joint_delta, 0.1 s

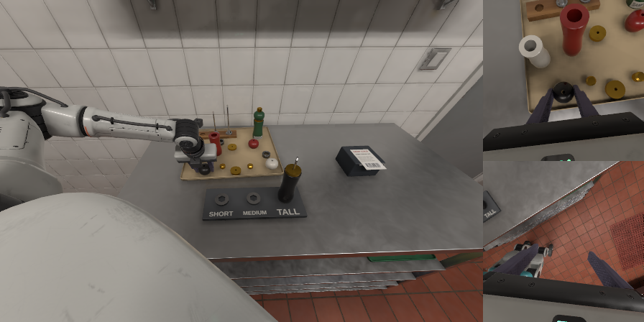R joints -21 126 41 98 -55 98 -150, 396 -351 324, 0 0 -100, 0 -100 0, 128. L joints 103 81 -123 120 57 -69 -93, 427 444 25, 30 25 -92, 63 -77 0, 50. Torso joints 390. Base. Head 36 43. Camera 137 48 504, 59 43 -68, 59 -81 0

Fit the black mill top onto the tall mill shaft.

L501499501495509500494490 B500500500
